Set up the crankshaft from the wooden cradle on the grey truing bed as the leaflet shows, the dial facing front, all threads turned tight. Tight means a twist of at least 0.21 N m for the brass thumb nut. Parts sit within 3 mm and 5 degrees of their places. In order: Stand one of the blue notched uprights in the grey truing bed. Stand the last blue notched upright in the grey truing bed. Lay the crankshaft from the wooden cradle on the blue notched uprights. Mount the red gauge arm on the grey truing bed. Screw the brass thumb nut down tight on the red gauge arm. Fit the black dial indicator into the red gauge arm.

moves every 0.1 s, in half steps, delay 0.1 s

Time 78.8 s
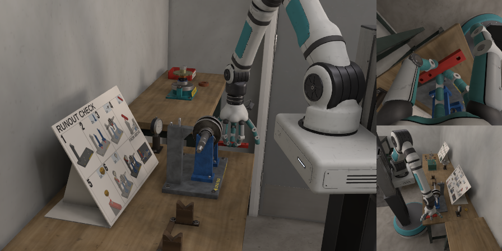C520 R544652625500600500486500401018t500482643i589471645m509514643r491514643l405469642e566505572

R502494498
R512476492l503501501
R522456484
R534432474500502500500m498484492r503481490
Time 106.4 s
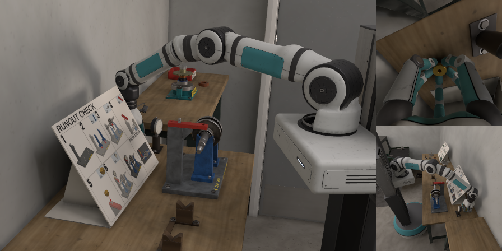C520 R451661633500600500506500400026t500480647i520493647m513517647r487518647l480494647e522557572

Rt500505498i496502498m496495497r503496498l507502497
Rt500511496i490504494m493490494r507491494l514504493
Rt500515494i483506489m489484490r512485490l520506489
Rt500513493i482505489m488484489r512484489l520506489
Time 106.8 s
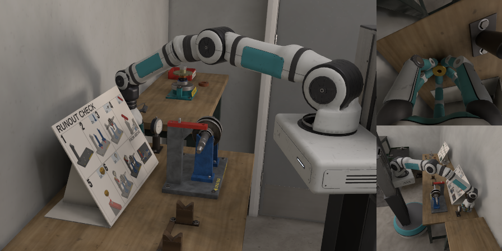C520 R451661633500600500506500400024t500481646i518494647m512516647r487517647l481494647e522557572

Ri483505490
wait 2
Ri484505490l519505489
R502490500
R502484500
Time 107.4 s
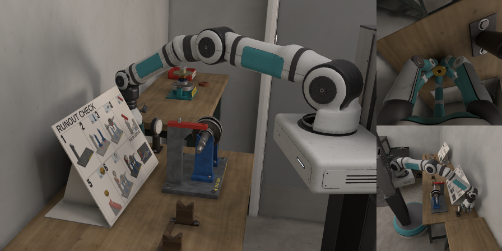C520 R451661633500600500506500400023t500482646i517494646m512516646r488516646l481495647e522557572

R502472500
R502464498
R502458498
R502460498
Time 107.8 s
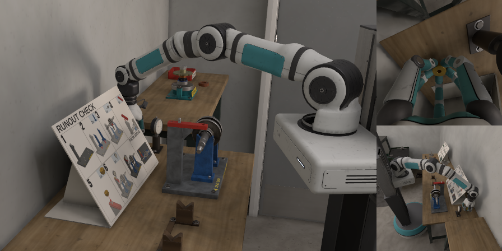C520 R451656633500600500506500400023t500482646i517494646m512516646r488516646l481495647e523553572

R502474498t500513493i485506491m487485489l520504489
hold
hold
hold
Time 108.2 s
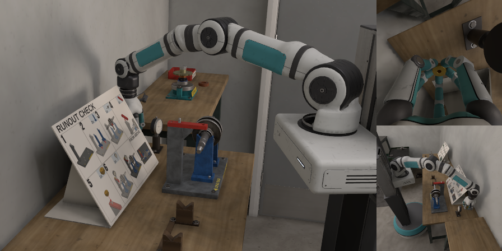C520 R451651633500600500506500400023t500482646i518495646m512516646r488516646l481495647e523550572

R508474496
R516448496500498500500
R528424494500494502500
R538414488500492500500
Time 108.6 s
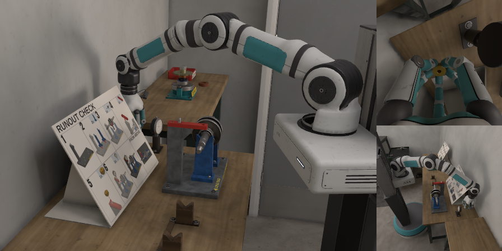C520 R452646633500600500507500400023t500482646i518495646m512516646r487516646l481494647e524545571

R546406486500492500500
R550406484500492500500
R552408482500490500500i485505492r512486489l519505489
R552410480500488500500
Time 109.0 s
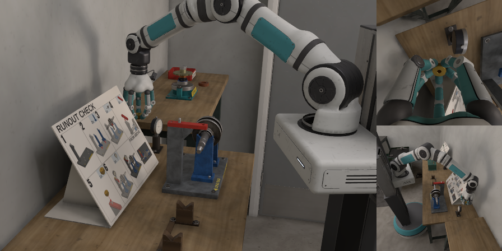C520 R462627630499600501513501401023t500482646i518495646m511516646r487516646l481494647e532525567

R554410478500488500500
R556410476502488498500
R556412474502488498500
R558414472500486498500
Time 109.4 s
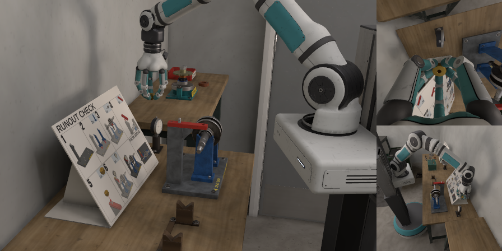C520 R475605625499600502523502403023t500482646i518495646m512516646r488516646l481495647e546504557

R560416470500486498500
R558416468500488500500
R558418464498488500500
R560420460498488498500
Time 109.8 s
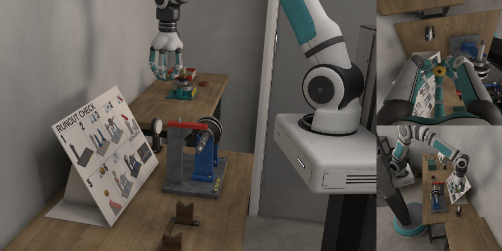C520 R486589619499600503531503405023t500482646i518495646m512516646r488516646l481495647e555495550

R560424456500486498500
R558428452500486500500
R558432444498486498500
R556438436498486498500t500514492i486505492m487486489r512486490
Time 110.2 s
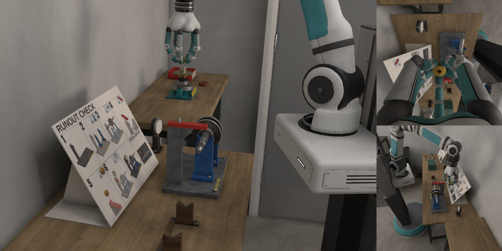C520 R500571608498600502542503409023t500482646i518495646m512516646r488516646l481495647e572484534

R550454424500484500500
R542472412498484498500
R524498406498484498500
R504526408498482498500
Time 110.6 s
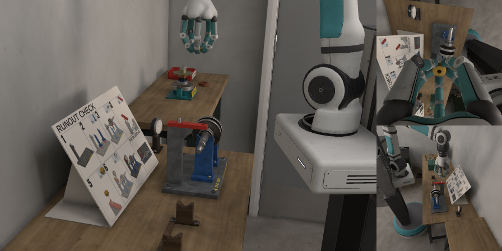C520 R511562591499600502553502415023t500482646i518495646m512516646r488516646l481495647e585481520

R484550418498482498500
R472564428498482500500
R466576440498482500500
R462580450498484500500
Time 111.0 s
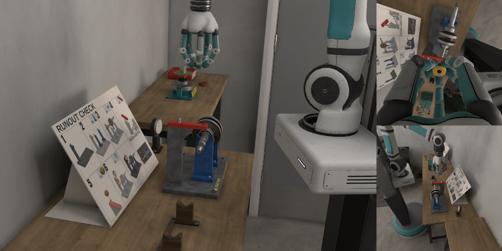C520 R508572575500600501563501422023t500482646i518495646m512516646r488516646l481495647e587481517

R460584460498486500500r512487491l520505489
R462584466498488500500
R470574476498492502500
R482560486498496502500
